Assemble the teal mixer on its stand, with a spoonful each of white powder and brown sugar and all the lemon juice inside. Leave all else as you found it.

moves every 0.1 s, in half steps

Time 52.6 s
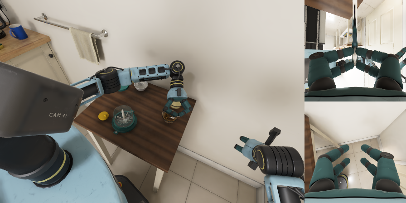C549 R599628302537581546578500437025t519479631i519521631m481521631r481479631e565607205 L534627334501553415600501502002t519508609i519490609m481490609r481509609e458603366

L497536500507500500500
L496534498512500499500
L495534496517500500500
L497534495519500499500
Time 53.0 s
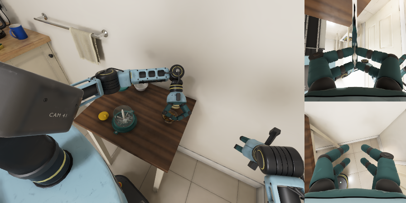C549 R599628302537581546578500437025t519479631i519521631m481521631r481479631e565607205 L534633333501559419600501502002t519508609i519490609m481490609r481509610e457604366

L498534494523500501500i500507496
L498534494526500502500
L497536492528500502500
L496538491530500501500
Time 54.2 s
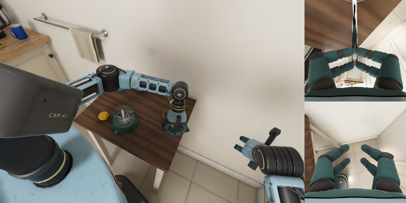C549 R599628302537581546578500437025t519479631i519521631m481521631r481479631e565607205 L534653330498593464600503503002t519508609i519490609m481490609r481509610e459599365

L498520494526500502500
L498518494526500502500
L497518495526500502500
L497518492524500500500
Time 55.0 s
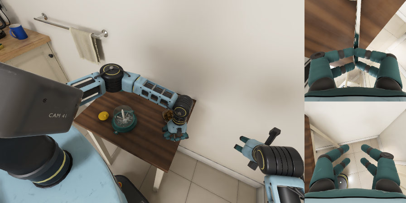C549 R599628302537581546578500437025t519479631i519521631m481521631r481479631e565607205 L534660329497600493600503504000t519505606i519493608m481492607r481510611e464595361

L498512494523500501500
L498512494523500501500
L497512495523500501500
L498510497523500501500t500501501i500501499m500502499r500495495
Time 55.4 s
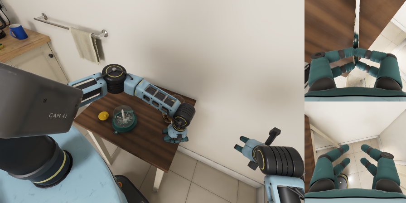C549 R599628302537581546578500437025t519479631i519521631m481521631r481479631e565607205 L534662328496600506600503504000t519505607i519493608m481492608r481510611e468594358

L497508500524500500500t500502502i500499500m500501500r500497497
L498508501524500500500
L497506502523500501500
L497506502520500501500t500499500i500502499m500503498r500496497
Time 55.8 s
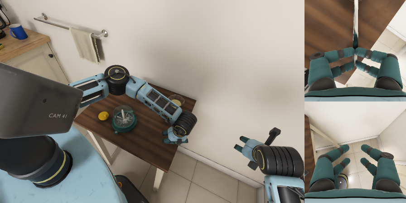C549 R599628302537581546578500437025t519479631i519521631m481521631r481479631e565607205 L534664329496598521600503505000t519507608i519492608m481491609r481510610e471592354

L497504502516500501500t500497498i500505497m500506496r500493495
L497502502510500500500t500496497i500507495m500508494r500492493
Lt500498498i500504497m500506496r500493495
Lt500501501i500499500m500502499r500497498
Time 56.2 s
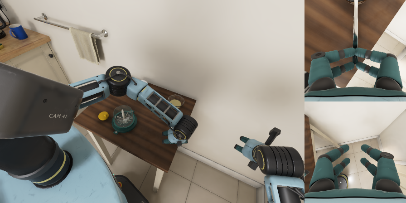C549 R599628302537581546578500437025t519479631i519521631m481521631r481479631e565607205 L534664329496596526600503505000t519505607i519493607m481491609r481509610e472592352

Lt500501501
Lt500501501
hold
Lt500498499i500503498m500505497r500495496
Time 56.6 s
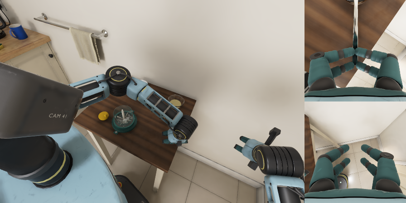C549 R599628302537581546578500437025t519479631i519521631m481521631r481479631e565607205 L534664329496596526600503505000t519507608i519492608m481490609r481509610e472592352

Lt500496497i500506496m500508494r500492494
hold
Lt500499499i500503498m500505496r500494496
Lt500501501i500499501m500502498r500497498
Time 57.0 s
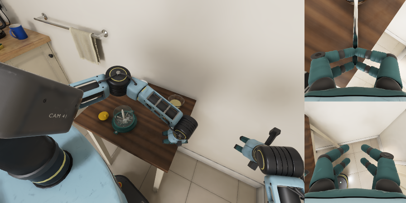C549 R599628302537581546578500437025t519479631i519521631m481521631r481479631e565607205 L534664329496596526600503505000t519506607i519493607m481490609r481509609e472592352

Lt500502501
hold
L497496500497500500500t500500499
L497492500493500497500t500497498i500503497m500505496r500495496
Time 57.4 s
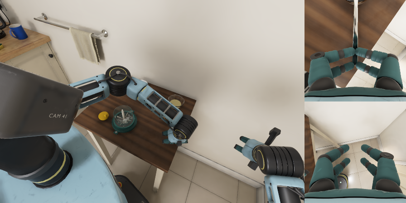C549 R599628302537581546578500437025t519479631i519521631m481521631r481479631e565607205 L534664329496597525600503505000t519507608i519492608m481490609r481509609e472592352

L497484500485500496500t500496497i500506496m500508495r500492494
L497476500479500495500
L496468501469498495500t500499499i500503498m500506496r500494496
L497462502464498494500t500501501i500499501m500502498r500498498
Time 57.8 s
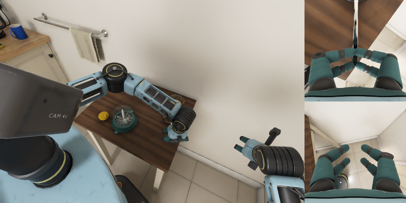C549 R599628302537581546578500437025t519479631i519521631m481521631r481479631e565607205 L534660329498599512600501505000t519506607i519494607m481490609r481509609e469591357

L498456504459496494500
L500452507458496493500i500499500
L501448509458494496500
L504448512458494496500t500498499i500503498m500505497r500495497
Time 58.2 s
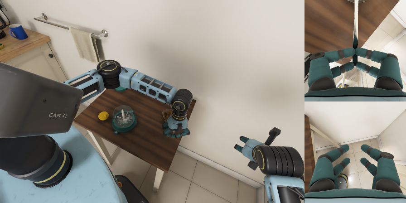C549 R599628302537581546578500437025t519479631i519521631m481521631r481479631e565607205 L534651330502599486600499508000t519507608i519492608m481490609r481509609e462592363

L503448515456494497500t500496497i500506496m500508495r500492494
L503448518456494497500
L502450520456492497500t500498499i500503498m500505497r500494496
L503450525458492496500t500501501i500499501m500502499r500498499
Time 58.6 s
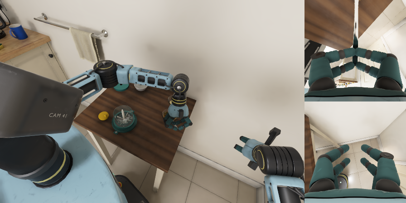C549 R599628302537581546578500437025t519479631i519521631m481521631r481479631e565607205 L536642332505592461599500512000t519506608i519494607m481490609r481509609e458594367

L502454528457490494500i500498501
L502456530457490494500t500501500
L501458533458490493500
L499458537458490493500t500498498i500504497m500505496r500494496
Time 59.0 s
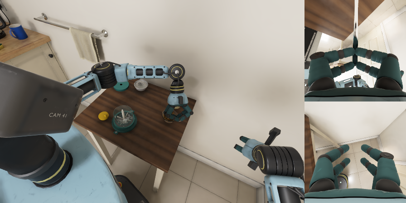C549 R599628302537581546578500437025t519479631i519521631m481521631r481479631e565607205 L537634337511579439598500518000t519507608i519492608m481490609r481509609e454598369

L498460538458490493500t500496497i500506495m500508494r500492494
L496464540458490493500i500506496
L496466542459490490500t500498499i500502499m500505496r500494496
L494466543459490490500t500501501i500499501m500502498r500498498
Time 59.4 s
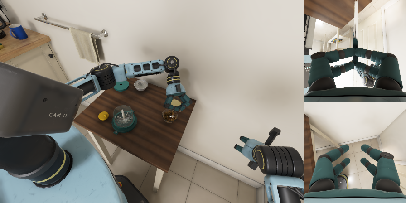C549 R599628302537581546578500437025t519479631i519521631m481521631r481479631e565607205 L537627344519560422597501524000t519506607i519493607m481490609r481509609e452601370

L493466542461490491500i500498501
L491466539464490491500t500501501m500502499
L491464533470492492500
L491464526477494495500t500498499i500504498m500505497r500494497
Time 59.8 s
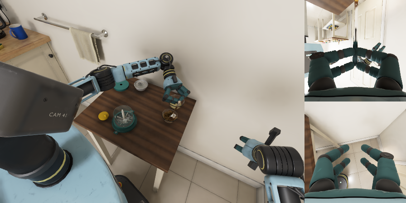C549 R599628302537581546578500437025t519479631i519521631m481521631r481479631e565607205 L536621351526541413596502529000t519507608i519492608m481490609r481509609e451604370

L494464516485496496500t500496497i500507496m500508495r500492495
L494468509490498497500i500506496m500508494
L495476503t500498499i500502498m500506496r500494496
L496484501t500501501i500499501m500502499r500498499
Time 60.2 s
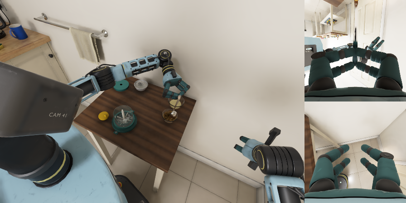C549 R599628302537581546578500437025t519479631i519521631m481521631r481479631e565607205 L536616353528536411595502530000t519506608i519493607m481490609r481509609e451603370

Li500498501
Lt500501500m500502498r500498498
hold
Lt500498498i500504498m500505496r500495496
Lt500496497i500506495m500508494r500492494
L496498498i500506496
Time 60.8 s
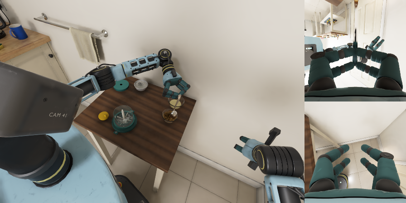C549 R599628302537581546578500437025t519479631i519521631m481521631r481479631e565607205 L536615353527536411595502530000t519506607i519493607m481490609r481509609e451603370

L492498499t500498499i500502498m500506496r500495496
L486496500502500499500t500501501i500499501m500502499r500498499
L475496506504502499500i500498501
L463494509506502498500t500501501
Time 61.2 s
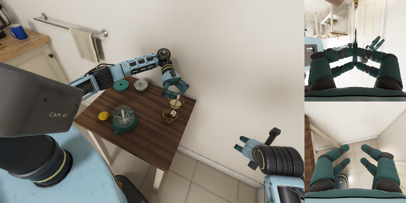C549 R599628302537581546578500437025t519479631i519521631m481521631r481479631e565607205 L534615353527537411595501530000t519506608i519492608m481490609r481509609e449603371

L449496514507502500500
L439496518507502500500t500498499i500504498m500505497r500495497
L433498523506502501500t500496497i500506496m500508494r500492494
L431502524506502501500i500506496
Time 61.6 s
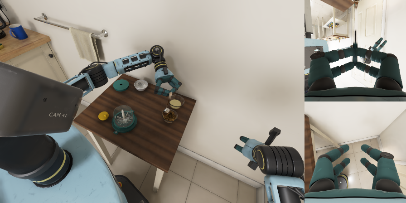C549 R599628302537581546578500437025t519479631i519521631m481521631r481479631e565607205 L525614356527541413596500529000t519506608i519493607m481490609r481509609e440604375

L433508523506500501500t500498499i500503498m500506496r500495496
L437516522507500503500t500501501i500499501m500502499r500498499
L442526519507502503500t500502501i500498501
L450534516507502503500
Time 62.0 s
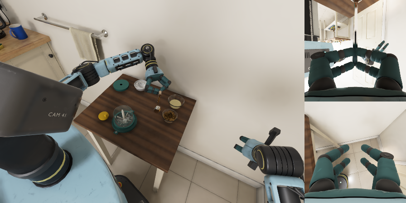C549 R599628302537581546578500437025t519479631i519521631m481521631r481479631e565607205 L514617360527544414596500530000t519507608i519492608m481490609r481509609e429605378

L461540510507504503500r500498498e471504504
L471544504507504503500t500497498i500504498m500505496r500495496
L483546493510506503500t500495497i500506496m500508494r500492494
L493546480512506504500i500506496
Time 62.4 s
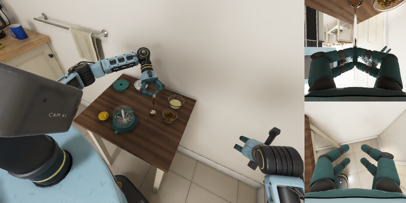C549 R599628302537581546578500437025t519479631i519521631m481521631r481479631e565607205 L508625361524548416596500527000t519506608i519493607m481490609r481509609e425606378

L501542467521506505500t500499499i500502498m500506496r500495496
L506536457526506506500t500502501i500498501m500502499r500498499
L508530445533506509500
L509528440537506508500m500502498
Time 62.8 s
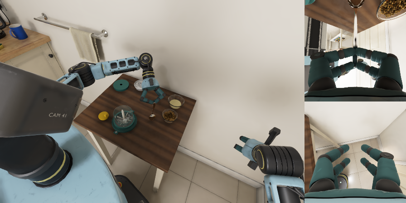C549 R599628302537581546578500437025t519479631i519521631m481521631r481479631e565607205 L509632355519561423597500524000t519507608i519492608m481490609r481509609e425606378

L508528435540506508500t500499499i500501499m500504497r500496497
L507530437540506508500t500496498i500505497m500507495r500493495
L505532438540506508500t500496497i500506496m500508494r500492494
L505536438540506508500
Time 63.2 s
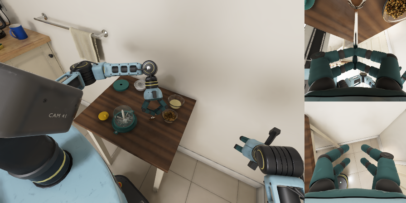C549 R599628302537581546578500437025t519479631i519521631m481521631r481479631e565607205 L511638344512579439598500520000t519505607i519493607m481490609r481509609e428604378

L503540439542506507500t500501500i500500501m500503498r500497498
L501544443542506507500t500502501i500498501r500498499
L501546446542506507500
L499548450542506507500m500502498r500498498
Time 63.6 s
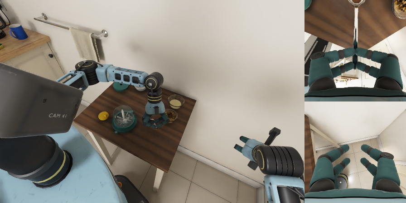C549 R599628302537581546578500437025t519479631i519521631m481521631r481479631e565607205 L512646334506592461599500516000t519507608i519492608m481490609r481509609e435601377

L499552454541506506500t500498499i500503498m500505496r500495496
L497554458542504504500t500496497i500506496m500508494r500492494
L496554463542504504500i500506496
L495554469542504504500t500498499i500503498m500506496r500494496
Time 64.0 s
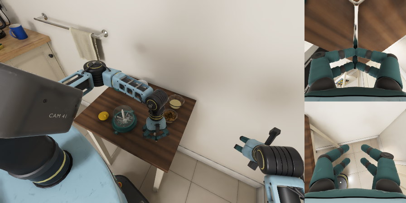C549 R599628302537581546578500437025t519479631i519521631m481521631r481479631e565607205 L511656327502599486599500513000t519506607i519494607m481490609r481509609e445600374

L497552475541502506500t500501501i500498501m500502499r500498498
L498552480540502504500
L500548486537502503500t500501501
L499542491531502502500
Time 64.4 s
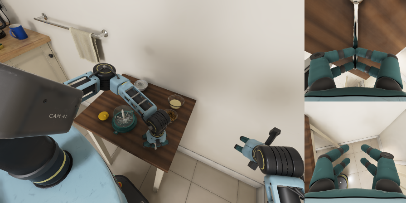C549 R599628302537581546578500437025t519479631i519521631m481521631r481479631e565607205 L511666324499599510599500512000t519507608i519492608m481490609r481509609e455600368

L498532494526500502500t500498499i500503498m500505497r500495497
L496524498518500502500t500496497i500506496m500508494r500492494
L496516498513500501500
L497510500r500493495
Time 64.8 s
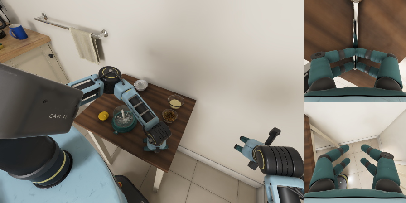C549 R599628302537581546578500437025t519479631i519521631m481521631r481479631e565607205 L511671323497597523599500511000t519506607i519494607m481490609r481509609e460601364

Lt500503500i500499499m500503497r500497497
Lt500510501i500491501m500495499r500506499
L497500500t500515502i500486502m500490500r500511500
Li500487503m500489501r500512501
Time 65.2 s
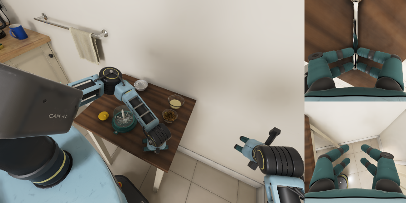C549 R599628302537581546578500437025t519479631i519521631m481521631r481479631e565607205 L511671323497597524599500512010t519514608i519488607m481487608r481513608e461601364

Lm500492501r500508501
Lt500502500i500497501
hold
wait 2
L499498498497500500500
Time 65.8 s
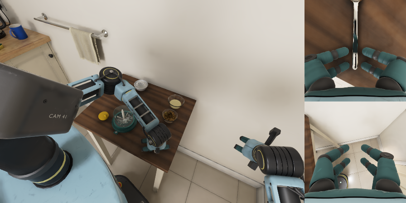C549 R599628302537581546578500437025t519479631i519521631m481521631r481479631e565607205 L511671323497597524599500512024t519521609i519480609m481480609r481521609e461601364

L498498497492500499500
L499498491483502497500
L497498490476502497500
L499500488476502497500
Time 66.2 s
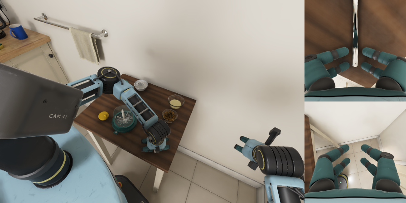C549 R599628302537581546578500437025t519479631i519521631m481521631r481479631e565607205 L512671322499599514599500511024t519521609i519480609m481479609r481521609e458602365

L499504491479502498500
L500508493486502498500
L499510496
L498510497
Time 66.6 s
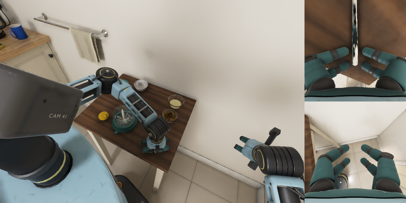C549 R599628302537581546578500437025t519479631i519521631m481521631r481479631e565607205 L512672320500600506600500510024t519521609i519480609m481480609r481520609e456604367

L497508500
Lm500500501
Lr500500501
hold
Lr500500502
Lm500500502
Lt500495500i500505500m500504502r500496502
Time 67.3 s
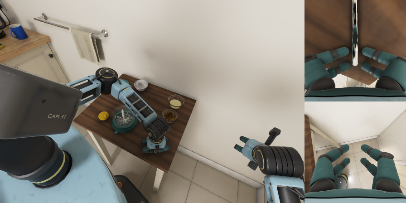C549 R599628302537581546578500437025t519479631i519521631m481521631r481479631e565607205 L512673320500600505600500510024t519520609i519480609m481480608r481520608e455604367

L497502500m500504501r500496501
Lt500495500i500505500m500504501r500496501
Lt500495500i500505500m500504501r500496501
Lt500495500i500505500m500504501r500496501
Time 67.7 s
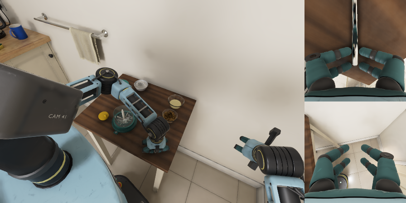C549 R599628302537581546578500437025t519479631i519521631m481521631r481479631e565607205 L512673320500600505600500510012t519514609i519486609m481485608r481515608e455604367

L497500500t500495500i500505500m500504501r500496501
Lt500495500i500505500m500504501r500496501
Lt500495500i500505500m500504501r500496501
Lt500499500i500501500m500505500r500495500
